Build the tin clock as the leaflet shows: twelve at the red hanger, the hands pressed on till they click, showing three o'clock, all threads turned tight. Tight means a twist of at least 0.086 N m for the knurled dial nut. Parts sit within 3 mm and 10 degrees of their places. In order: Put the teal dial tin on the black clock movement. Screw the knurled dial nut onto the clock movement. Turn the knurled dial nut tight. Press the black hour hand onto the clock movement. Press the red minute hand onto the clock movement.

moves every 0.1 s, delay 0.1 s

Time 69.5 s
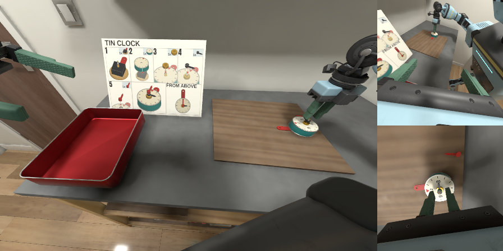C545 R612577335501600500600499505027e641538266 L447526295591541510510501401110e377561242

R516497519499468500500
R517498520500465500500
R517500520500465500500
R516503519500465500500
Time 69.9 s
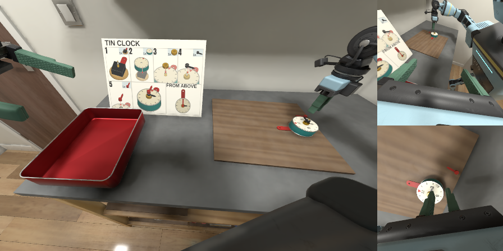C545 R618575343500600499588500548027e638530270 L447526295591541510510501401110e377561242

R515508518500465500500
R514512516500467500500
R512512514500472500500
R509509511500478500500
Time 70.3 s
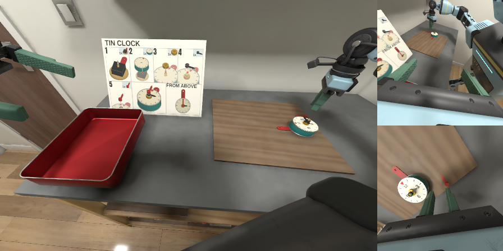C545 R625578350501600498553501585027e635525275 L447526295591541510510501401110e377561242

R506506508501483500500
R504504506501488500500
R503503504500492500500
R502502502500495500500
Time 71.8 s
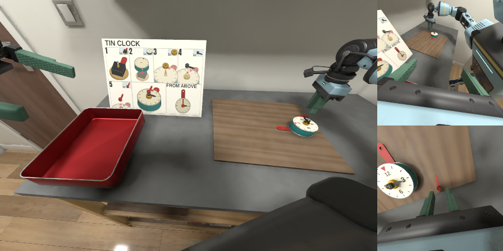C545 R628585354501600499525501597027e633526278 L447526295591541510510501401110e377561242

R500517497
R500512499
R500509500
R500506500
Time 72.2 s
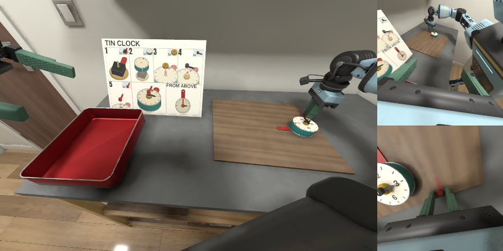C545 R628592353501600499525501597027e634529277 L447526295591541510510501401110e377561242

hold
hold
R500500500
hold
hold
R500500500500500500473
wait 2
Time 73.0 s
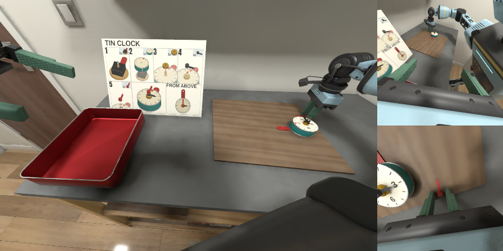C545 R628593353501600499525501597027e634529277 L447526295591541510510501401110e377561242

hold
hold
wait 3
R499491499
R497481496500498500500
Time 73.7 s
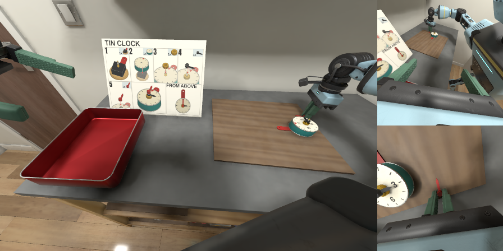C545 R628593353501600499525501597012e634529277 L447526295591541510510501401110e377561242

R493470492500497500500
R488465488499495500500
R481465480499493500500
R475472473499493500500
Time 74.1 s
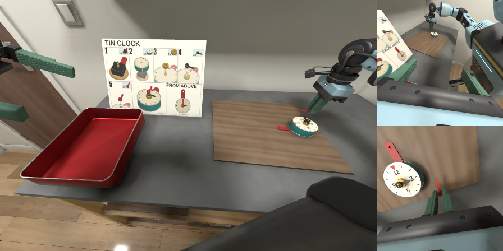C545 R625582350501600499521501598012e636528274 L447526295591541510510501401110e377561242

R475484472500494500500
R478495475500495501500
R483500481499496501500
R488500487499497500500
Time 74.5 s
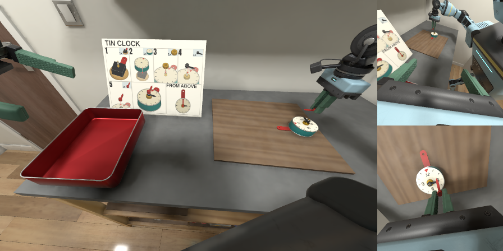C545 R615574339501600499512501599012e640534268 L447526295591541510510501401110e377561243

R492500491499498500500
R495500495
R498501498
R499501499
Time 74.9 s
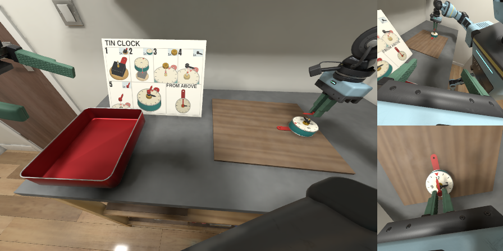C545 R611573334501600498509502600012e641536266 L447526295591541510510501401110e377561242

hold
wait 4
R500501500
R500503500501499500500
R500505500
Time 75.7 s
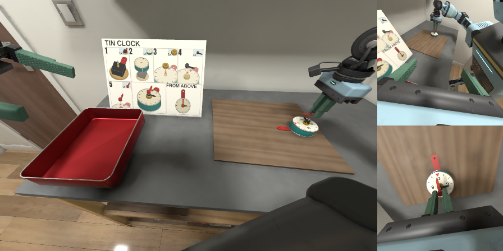C545 R611574334501600498509502600012e641536266 L447526295591541510510501401110e377561242

R500505501
R499505501
R499505500
R500504500
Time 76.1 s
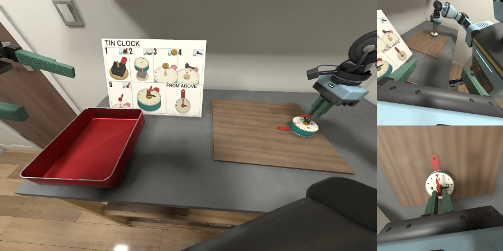C545 R611576334501600499508501600012e641538266 L447526295591541510510501401110e377561242

R501503500
R500503500
R500502500
R501501500
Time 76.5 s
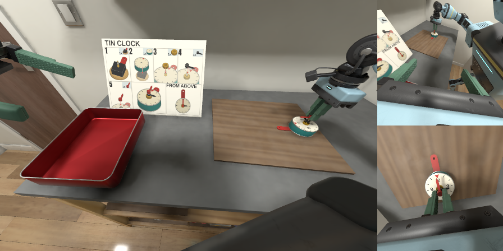C545 R611577334500600499508501600012e641539266 L447526295591541510510501401110e377561242

R501501500
R501501500
R501501499
R500502499
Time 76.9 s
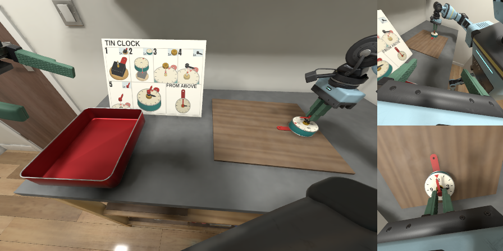C545 R611578334501600499508501600012e641539266 L447526295591541510510501401110e377561242

R500502500
R500502500
hold
hold
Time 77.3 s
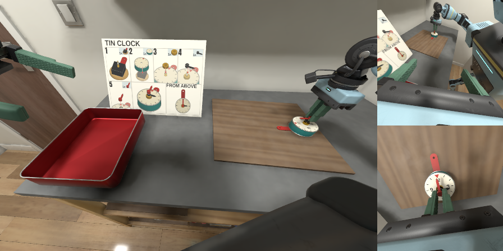C545 R611579334501600499508501600012e641540265 L447526295591541510510501401110e377561242

hold
R500502500
R500503500
R500504500
R500505500
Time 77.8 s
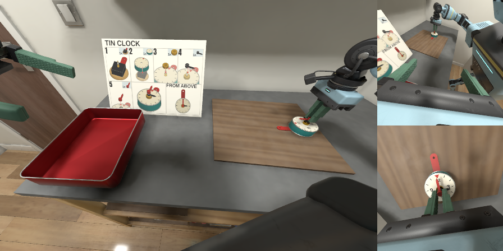C545 R611579334501600499508501600012e641540265 L447526295591541510510501401110e377561242

R500506500
R500508500
hold
hold
hold
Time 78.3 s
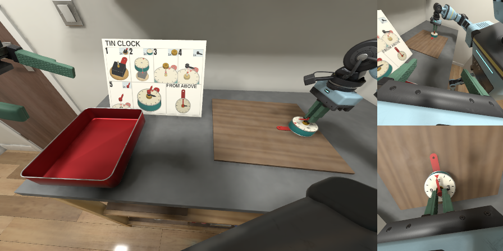C545 R612580334501600500508500600012e642540266 L447526295591541510510501401110e377561243

R500503500
R500499500
R500498500
hold
hold
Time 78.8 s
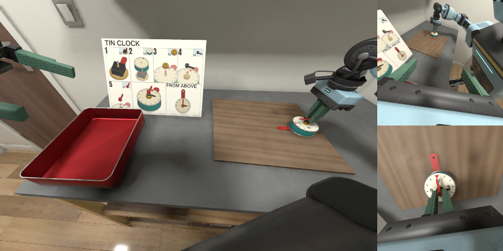C545 R611579334501600499508501600012e641540265 L447526295591541510510501401110e377561242

hold
hold
R500500500
R500501500
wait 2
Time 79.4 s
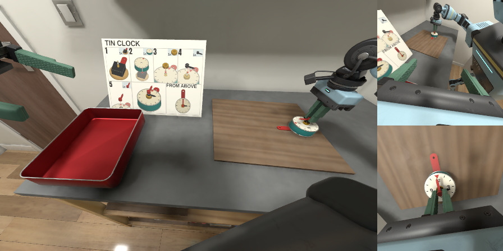C545 R611580334501600499508501600012e641540265 L447526295591541510510501401110e377561242

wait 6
Re500494499 Le500501500
hold
Re500490498 Le500501500
R500500500e500486497
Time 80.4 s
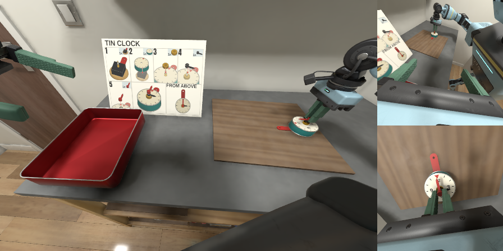C545 R611580334501600499508501600012e642539265 L447526295591541510510501401110e377561242

Re499482498
Re499485498
hold
hold
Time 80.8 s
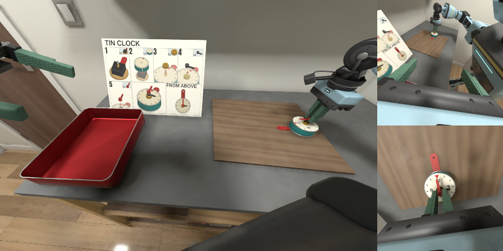C545 R611580334501600499508501600012e641532264 L447526295591541510510501401110e377561243

hold
R500500500500500500538
hold
hold
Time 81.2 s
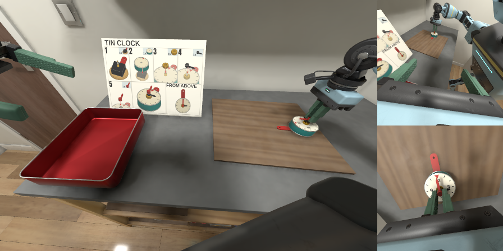C545 R611579334500600499508501600018e641532264 L447526295591541510510501401110e377561243

hold
hold
hold
R499495500500501502500e500497499
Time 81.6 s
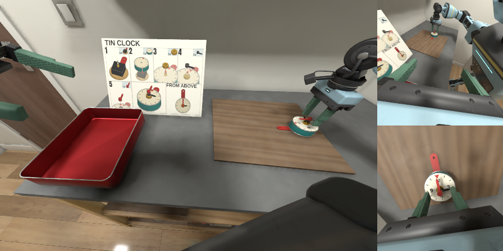C545 R611579334501600499508501600050e641532264 L447526295591541510510501401110e377561243

R499485500501504505500e500490496
R500479499502507508500e501485491
R501479497503509509500e503487485
R501481495504510510500e503485482
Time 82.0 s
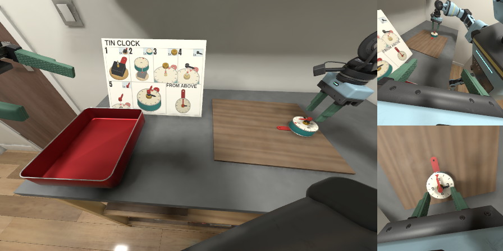C545 R611573334492600501515500599050e642528262 L447526295591541510510501401110e377561243

R502482494504510511500e503483478
R505484492506512512500e502475468
R508488488508514514500
R511490485510515516500
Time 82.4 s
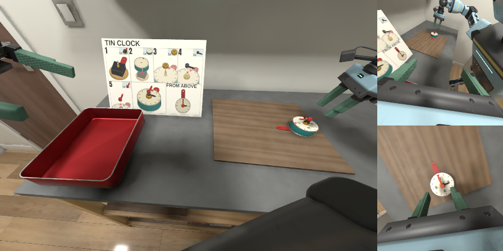C545 R613566331477596512532496595050e643520251 L447526295591541510510501401110e377561242

R513490482512518518500
R515488480513521521500
R517486479513522522500
R518486479514521522500
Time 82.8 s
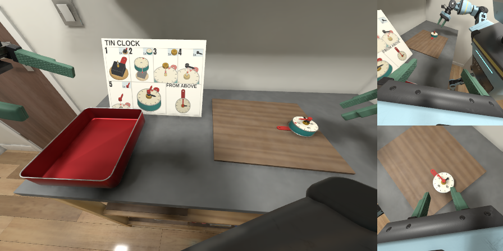C545 R618561323458582538559493580050e643515228 L447526295591541510510501401110e377561243

R515488482512518519500
R512491486509514515500
R509494491506510510500
R506496494504507506500
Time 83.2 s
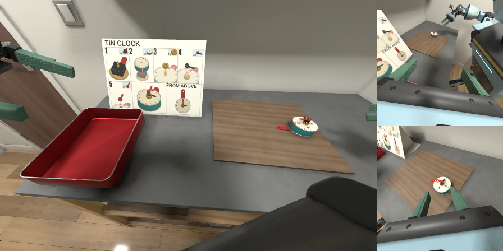C545 R624556316452562562578499562050e640521207 L447526295591541510510501401110e377561243

R503498497502503503500
R501499498500501501500
hold
R500500500500500500500
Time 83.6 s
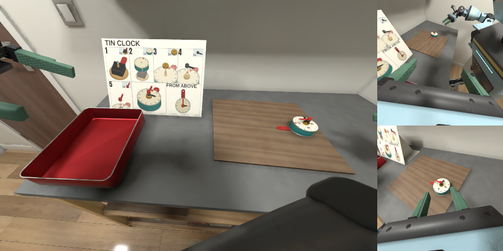C545 R625555315452558566581501558050e639523202 L447526295591541510510501401110e377561242

hold
hold
hold
hold
hold
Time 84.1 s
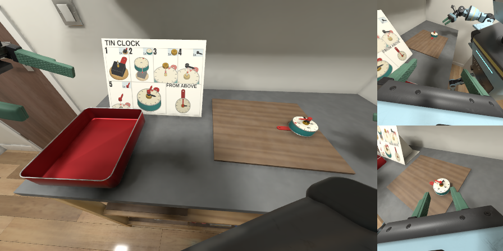C545 R626555315452558566581501558050e639523202 L447526295591541510510501401110e377561243

hold
hold
hold
hold
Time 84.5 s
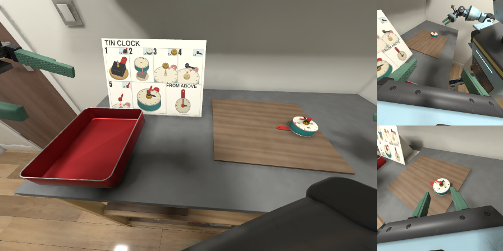C545 R626555315452558566581501558050e639523202 L447526295591541510510501401110e377561243

done
